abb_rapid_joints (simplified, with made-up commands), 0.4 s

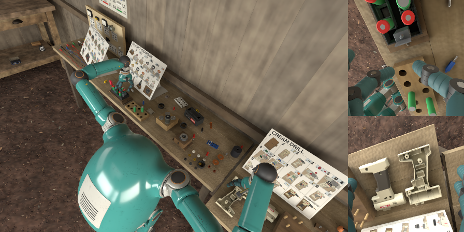R joints 119 138 -60 120 123 -112 -56, 257 -466 223, 0 0 -100, 27 96 0, 126, tips 0 -75 146, 12 74 147, -12 74 147. L joints 94 121 -64 102 -69 90 -16, 388 529 115, -3 0 -100, 92 -38 -2, 48, tips 0 17 145, 12 -74 147, -12 -22 146. Torso joints 356. Base. Camera -263 -408 1075, 55 41 -73, 68 -72 11
T_ROB_R: MoveAbsJ [118.8,137.8,-60.1,120.5,122.5,-112.4,-55.9], v10, fine, tool0;
T_ROB_R: g_MoveTo 126.1;
T_ROB_R: Set_thumb [0.0,-74.9,145.6];
T_ROB_R: Set_index [11.5,73.7,146.7];
T_ROB_R: Set_middle [-11.5,73.6,146.7];
T_ROB_L: MoveAbsJ [93.6,121.3,-64.4,101.6,-68.7,90.3,-15.5], v10, fine, tool0;
T_ROB_L: g_MoveTo 48.5;
T_ROB_L: Set_thumb [0.0,17.4,145.5];
T_ROB_L: Set_index [11.5,-74.0,146.8];
T_ROB_L: Set_middle [-11.5,-22.5,146.3];
Set_torso [355.7];
Set_base [0.0,0.0,0.0];

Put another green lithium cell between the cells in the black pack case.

T_ROB_R: MoveAbsJ [118.7,137.9,-60.3,120.5,122.5,-112.3,-55.9], v10, fine, tool0;
T_ROB_L: MoveAbsJ [98.8,122.2,-63.7,118.4,-67.3,88.8,0.9], v300, fine, tool0;
T_ROB_L: g_MoveTo 48.4;
T_ROB_L: Set_thumb [0.0,17.5,145.0];
T_ROB_L: Set_index [11.5,-73.9,146.8];
T_ROB_L: Set_middle [-11.5,-22.6,146.2];
